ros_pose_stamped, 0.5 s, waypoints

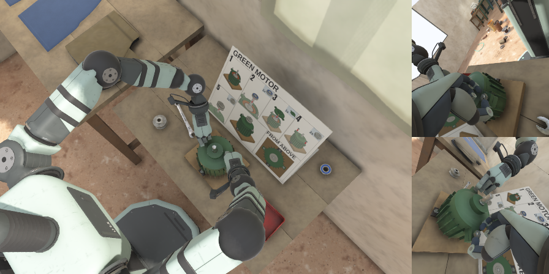R 490 -77 121, 1 4 -100, 53 85 4, 11, tips 14 23 91, 14 56 91, 5 36 62, -8 34 55. L 489 67 123, -4 -6 -100, 51 86 -7, 11, tips 15 -23 90, 15 -56 92, 5 -36 62, -8 -34 55. Base. Camera 317 -271 1136, 17 30 -94, 75 -66 -8
right_pose: {position: {x: 0.4898, y: -0.0774, z: 0.1210}, orientation: {x: 0.273, y: 0.962, z: 0.022, w: 0.001}}
right_gripper: {position: 0.0108}
right_thumb: {thumb_x: 0.0143, thumb_y: 0.0227, thumb_z: 0.0909}
right_index: {index_x: 0.0144, index_y: 0.0561, index_z: 0.0914}
right_middle: {middle_x: 0.0055, middle_y: 0.0361, middle_z: 0.0620}
right_ring: {ring_x: -0.0084, ring_y: 0.0338, ring_z: 0.0552}
left_pose: {position: {x: 0.4890, y: 0.0674, z: 0.1227}, orientation: {x: -0.262, y: -0.964, z: 0.032, w: 0.012}}
left_gripper: {position: 0.0105}
left_thumb: {thumb_x: 0.0145, thumb_y: -0.0233, thumb_z: 0.0903}
left_index: {index_x: 0.0145, index_y: -0.0564, index_z: 0.0919}
left_middle: {middle_x: 0.0050, middle_y: -0.0365, middle_z: 0.0622}
left_ring: {ring_x: -0.0081, ring_y: -0.0341, ring_z: 0.0554}
base: {forward: 0.0000, left: 0.0000, turn_left: 0.000}

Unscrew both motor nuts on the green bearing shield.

right_pose: {position: {x: 0.4899, y: -0.0793, z: 0.1205}, orientation: {x: 0.680, y: 0.733, z: 0.018, w: 0.014}}
right_gripper: {position: 0.0112}
right_thumb: {thumb_x: 0.0143, thumb_y: 0.0226, thumb_z: 0.0909}
right_index: {index_x: 0.0143, index_y: 0.0563, index_z: 0.0914}
right_middle: {middle_x: 0.0055, middle_y: 0.0361, middle_z: 0.0622}
right_ring: {ring_x: -0.0083, ring_y: 0.0336, ring_z: 0.0551}
left_pose: {position: {x: 0.4868, y: 0.0694, z: 0.1216}, orientation: {x: -0.667, y: -0.744, z: 0.026, w: 0.023}}
left_gripper: {position: 0.0107}
left_thumb: {thumb_x: 0.0144, thumb_y: -0.0227, thumb_z: 0.0910}
left_middle: {middle_x: 0.0050, middle_y: -0.0366, middle_z: 0.0623}
left_ring: {ring_x: -0.0080, ring_y: -0.0334, ring_z: 0.0549}
base: {forward: 0.0001, left: 0.0000, turn_left: 0.000}
